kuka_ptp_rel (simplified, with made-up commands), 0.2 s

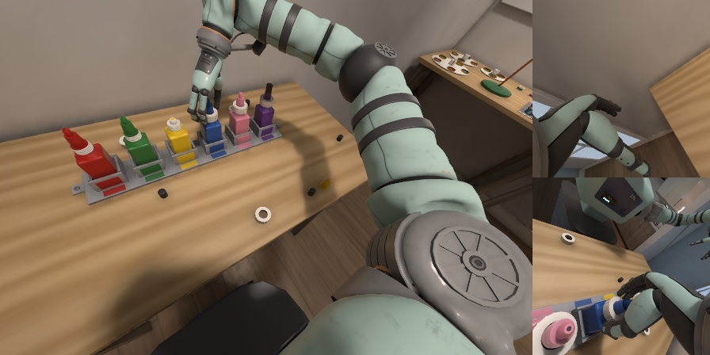R joints 102 60 -70 75 -85 113 58, 560 -170 117, 0 0 -100, -57 82 0, 46, tips 12 10 104, 18 69 105, 3 69 105. L joints 117 115 -61 120 132 -112 88, 441 388 284, 0 1 -100, -95 -30 0, 81, tips 13 10 103, 18 -89 104, 3 -90 105. Torso joints 119. Base. Camera 217 -46 406, 38 -41 -83, -53 -83 17

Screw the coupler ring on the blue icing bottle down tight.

R: PTP_REL {A1 7.88, A2 -6.93, A3 -12.06, A4 -8.98, A5 -7.01, A6 17.63, A7 -34.08}
R: GRIP(47.0)
